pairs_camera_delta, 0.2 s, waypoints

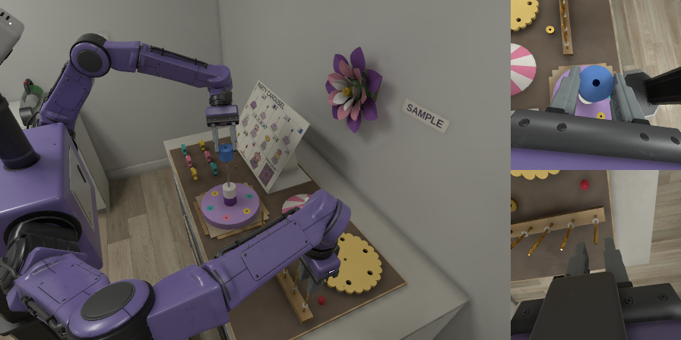R 119 243 631, 1 78 63, 40 57 -72, 24. L -88 -65 857, 11 99 -8, -99 10 -11, 41. Camera 755, -1 -78 -63

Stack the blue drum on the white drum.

R: position x=+0 y=+0 z=+0 | L: position x=+1 y=+35 z=+28 rotation rx=+0.0 ry=-0.1 rz=+0.1 grip=-39
